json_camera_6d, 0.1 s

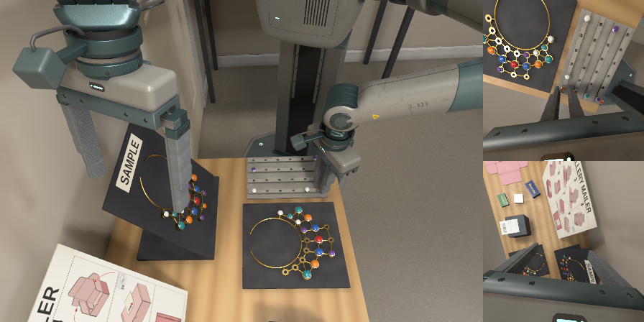R -142 31 423, -5 78 63, -92 -29 28, 128. L 201 59 786, 5 61 79, -44 -70 57, 18. Base. Camera 697, -5 -61 -79
{"right": {"position": [-0.142, 0.031, 0.423], "rotation": [-0.398, 0.561, -0.726, -0.916, -0.288, 0.280], "gripper": 0.128}, "left": {"position": [0.201, 0.059, 0.786], "rotation": [-0.899, 0.371, -0.233, -0.435, -0.698, 0.568], "gripper": 0.018}, "base": [0.000, 0.000, 0.000]}

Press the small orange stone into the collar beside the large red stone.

{"right": {"position": [-0.142, 0.031, 0.423], "rotation": [-0.398, 0.561, -0.726, -0.916, -0.288, 0.280], "gripper": 0.128}, "left": {"position": [0.202, 0.064, 0.791], "rotation": [-0.899, 0.372, -0.232, -0.436, -0.696, 0.571], "gripper": 0.018}, "base": [0.000, 0.000, 0.000]}
